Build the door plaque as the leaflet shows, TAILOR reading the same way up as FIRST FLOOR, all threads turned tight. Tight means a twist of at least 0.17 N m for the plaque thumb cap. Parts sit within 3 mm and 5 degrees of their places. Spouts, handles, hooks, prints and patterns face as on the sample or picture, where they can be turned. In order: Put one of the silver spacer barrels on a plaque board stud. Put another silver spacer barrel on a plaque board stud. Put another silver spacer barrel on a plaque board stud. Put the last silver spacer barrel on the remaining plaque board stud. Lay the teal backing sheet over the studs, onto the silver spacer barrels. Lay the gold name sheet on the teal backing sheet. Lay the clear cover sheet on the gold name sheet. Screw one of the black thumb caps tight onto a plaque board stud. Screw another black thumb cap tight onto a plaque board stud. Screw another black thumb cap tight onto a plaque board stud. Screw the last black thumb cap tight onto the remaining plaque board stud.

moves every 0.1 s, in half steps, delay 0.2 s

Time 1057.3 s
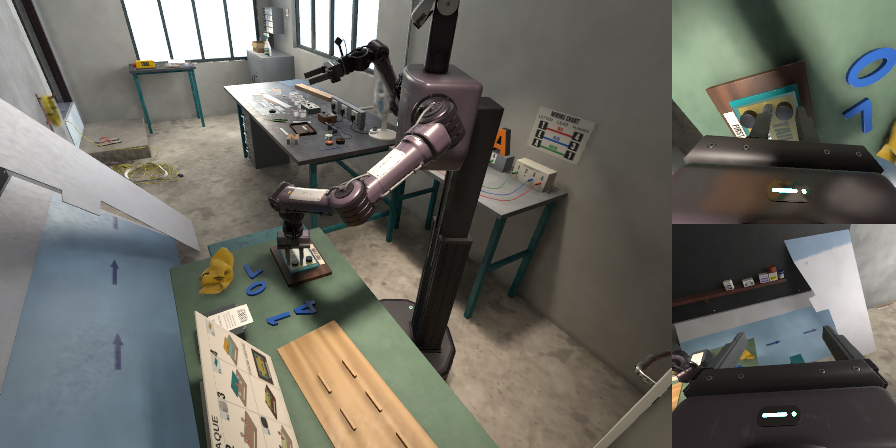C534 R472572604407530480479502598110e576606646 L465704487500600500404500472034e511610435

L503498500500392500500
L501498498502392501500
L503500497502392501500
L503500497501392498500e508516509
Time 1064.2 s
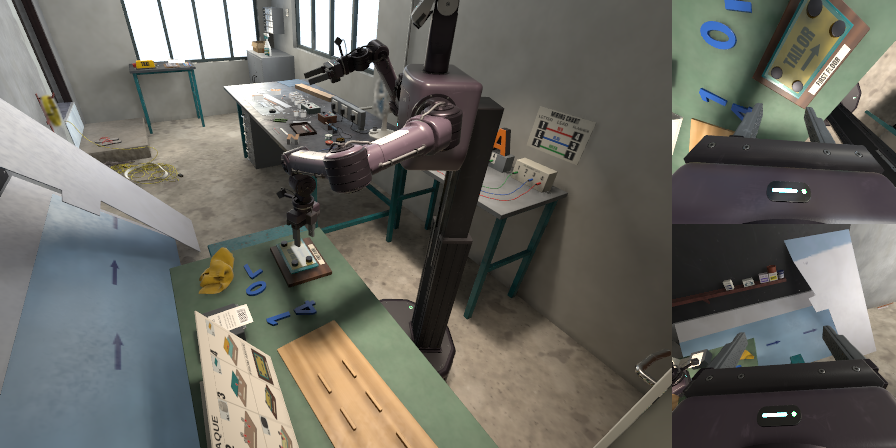C534 R472572604407530480479502598110e576606646 L474676485500600500561500579060e506580424

hold
hold
hold
hold
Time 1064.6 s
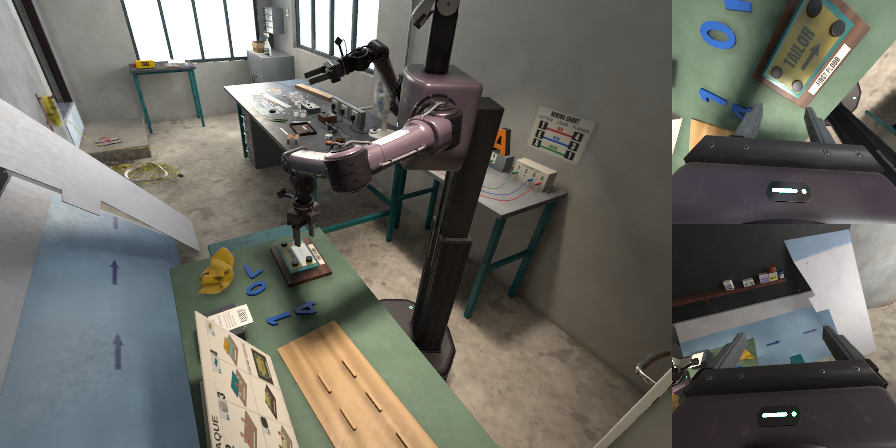C534 R472572604407530480479502598110e576606646 L474676485500600500561500579060e506580424

hold
hold
hold
hold
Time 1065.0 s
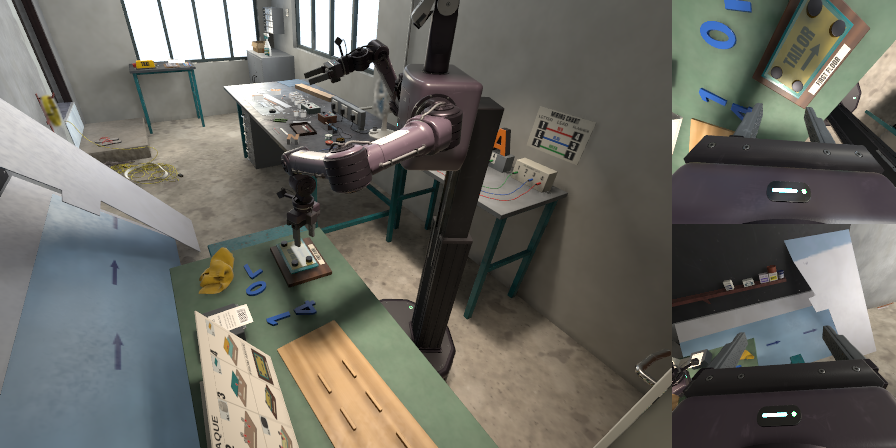C534 R472572604407530480479502598110e576606646 L474676485500600500561500579060e506580424

done
